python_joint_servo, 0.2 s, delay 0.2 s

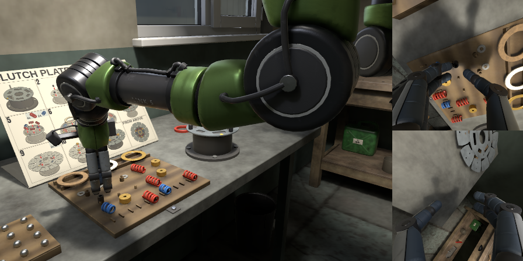R joints 33 -10 118 0 -110 0, 408 -434 149, 52 -33 -79, 66 -43 61, 60, tips 0 -39 145, 12 38 146, -12 38 146. L joints 11 -11 102 27 -60 136, 446 248 44, 0 0 -100, 90 -43 0, 20, tips 0 19 145, 12 -18 146, -12 -19 147. Torso joints 795. Base. Camera -85 524 347, 64 -70 -32, -74 -68 -1
right.servo_j([0.581, -0.175, 2.059, 0.003, -1.921, -0.007])
right.gripper.move(0.060)
right.move_thumb(0.000, -0.039, 0.145)
right.move_index(0.012, 0.038, 0.146)
right.move_middle(-0.012, 0.038, 0.146)
left.servo_j([0.194, -0.194, 1.781, 0.464, -1.045, 2.380])
left.gripper.move(0.020)
left.move_thumb(0.000, 0.019, 0.145)
left.move_index(0.012, -0.018, 0.146)
left.move_middle(-0.012, -0.019, 0.147)
torso.move(0.795)
base.move(0.000, 0.000, 0.000)

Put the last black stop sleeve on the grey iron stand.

right.gripper.move(0.061)
right.move_thumb(0.000, -0.040, 0.145)
left.servo_j([0.200, -0.194, 1.778, 0.456, -1.039, 2.384])
left.gripper.move(0.021)
left.move_thumb(0.000, 0.018, 0.145)
left.move_index(0.012, -0.019, 0.147)
